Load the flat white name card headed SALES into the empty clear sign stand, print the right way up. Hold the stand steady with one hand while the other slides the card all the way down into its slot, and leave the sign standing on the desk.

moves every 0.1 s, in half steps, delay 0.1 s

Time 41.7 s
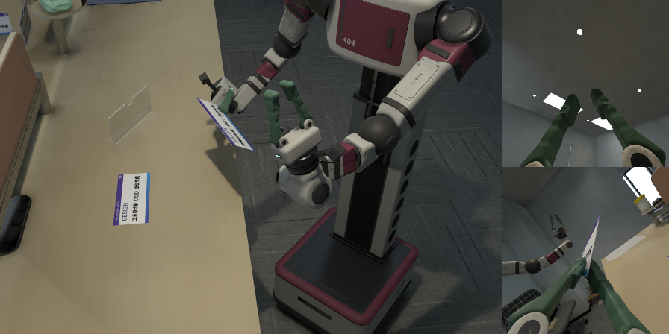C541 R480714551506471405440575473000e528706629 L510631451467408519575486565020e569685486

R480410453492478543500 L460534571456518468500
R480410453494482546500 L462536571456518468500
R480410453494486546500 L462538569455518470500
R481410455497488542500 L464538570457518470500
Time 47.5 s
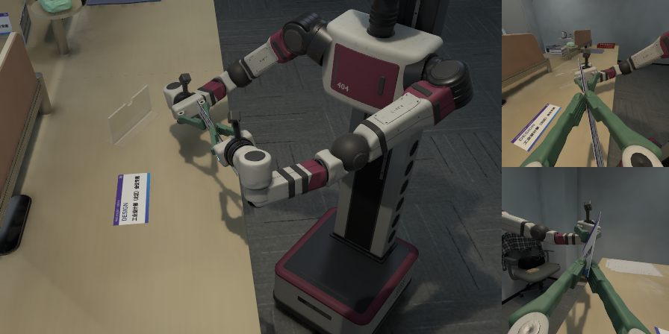C541 R471712532544482412415523453000e492727620 L479702513457520588585477547000e556699488

R502508500 L500508500
hold
L502500500
hold
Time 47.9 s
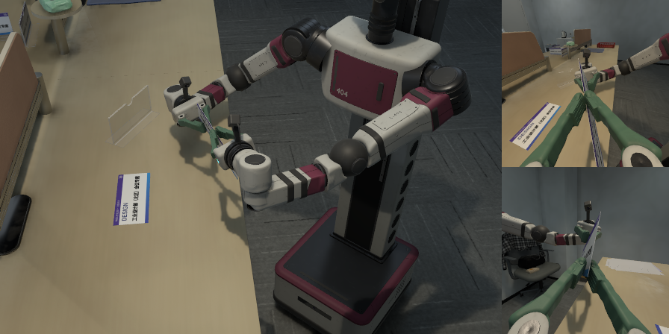C541 R471713532544482412415523453000e491730620 L479703513457521588585477547000e556702488

hold
R500502500502500500510
hold
R500500500500500500500
hold
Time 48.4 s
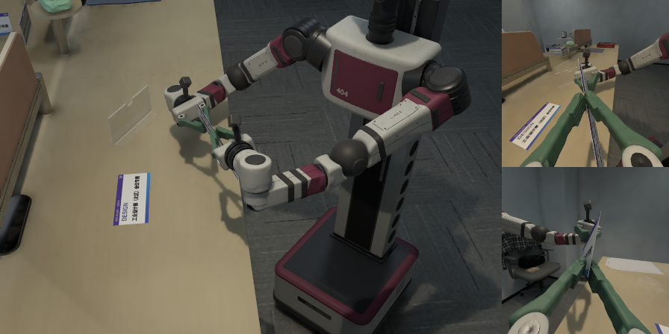C541 R471714532544483412415523453000e491730620 L479704513457521588585477547000e556703488

hold
hold
hold
hold
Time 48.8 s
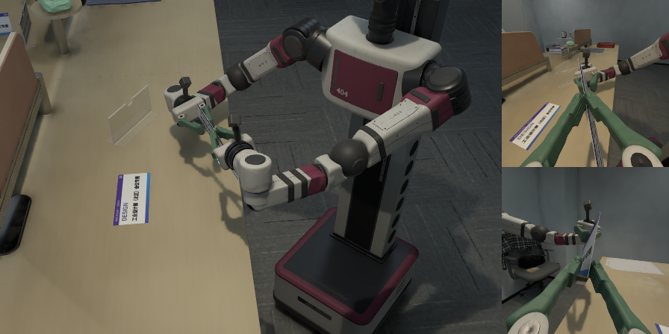C541 R471714532544483412415523453016e491730620 L479703513457521588585477547000e556703488

R502504502500500500519
R499526516
R495548534
R487552550505504505500
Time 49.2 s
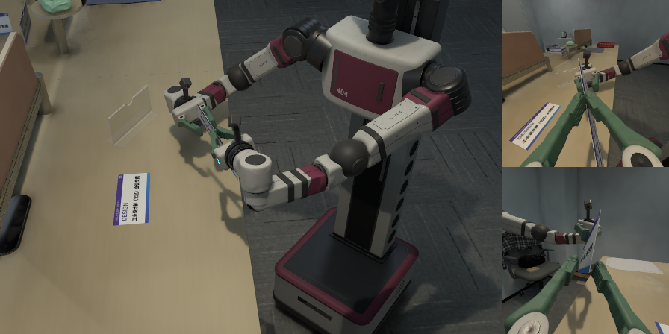C541 R471716533544483412415523453028e492731621 L479704513457520588585477547000e556703488

R474546564512508513500
R456530580517512516500
R439512589520518519500
R431502591521522517500
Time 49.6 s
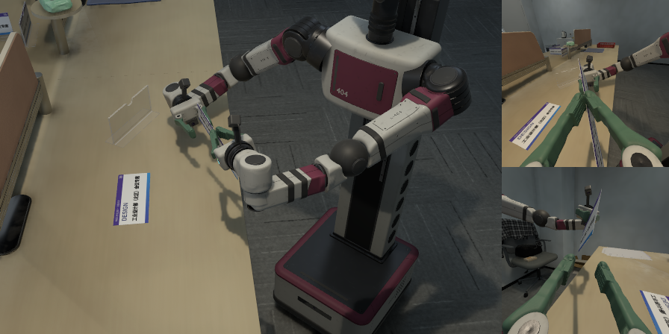C541 R465726547540493409411520459035e493725631 L479704513457520588585477547000e556703488

R425496590520524513500
R423492588516526510500
R422490585514528509500
R419492587512530511500
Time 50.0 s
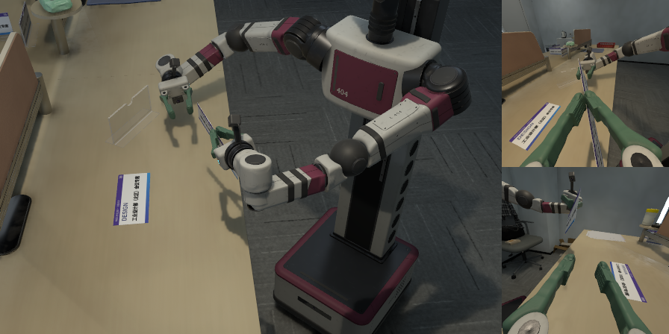C541 R449725567523510403403515479035e491706642 L479704513457520588585477547000e556703488

R419492589512532511500
R419496589514536511500
R419504589514540511500
R419516587512544509500
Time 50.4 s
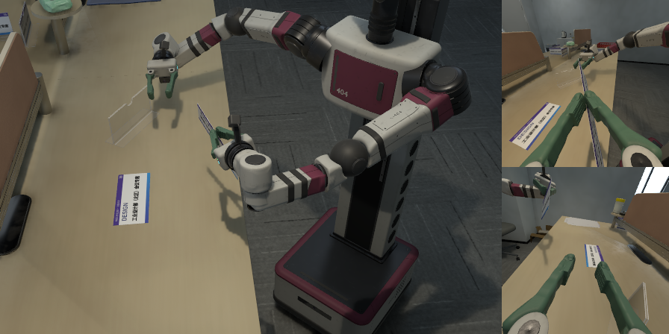C541 R431724587498521402400508504035e491695646 L479704513457520588585477547000e556703488

R420526583508548508500
R434532567505546505500
R450534548503538503500
R474522527502522500500
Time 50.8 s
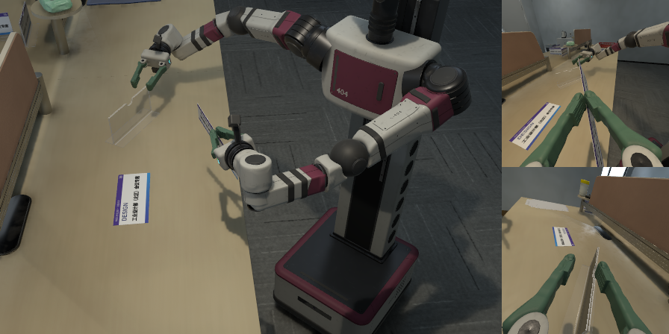C541 R416728604466527410407501536035e493696647 L479704513457521588585477547000e556703488

hold
R498502502
hold
hold
